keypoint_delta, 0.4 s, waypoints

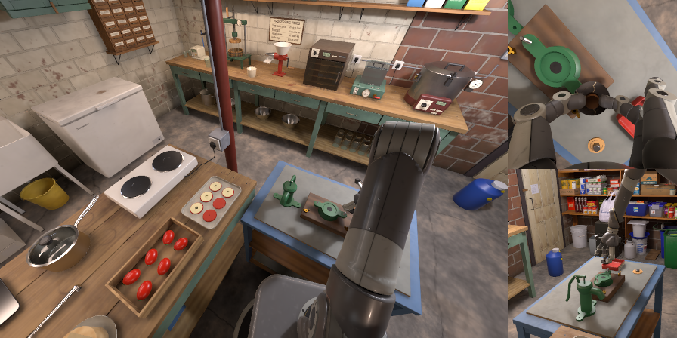R 510 823 491, -3 97 25, 96 -4 26, 19, tips 0 -22 157, 30 103 173, 0 20 159, -30 95 176. Base. Camera 1771, 0 74 68, 100 0 0

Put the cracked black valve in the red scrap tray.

R630527456530500507502499498t500510495i500506496m500482491r500500500 B500500500
